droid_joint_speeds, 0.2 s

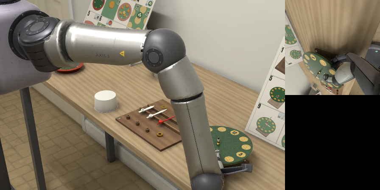R joints 111 60 -24 85 71 -70 14, 376 -404 57, 74 66 13, 11 7 -99, 26, tips 13 20 104, 20 58 105, 5 59 105, -8 34 55. Torso joints 827. Base. Camera -325 -1058 747, 52 72 -47, 80 -60 -4

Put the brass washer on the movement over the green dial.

[0.00, 0.11, -0.13, -0.11, -0.09, -0.15, 0.02, 0.68, 0.000, 0.000, 0.000, 0.000, 0.000, 0.000, 0.000, 0.000, 0.000, 0.000, 0.000, 0.000, 0.000, 0.000, 0.000, 0.00]
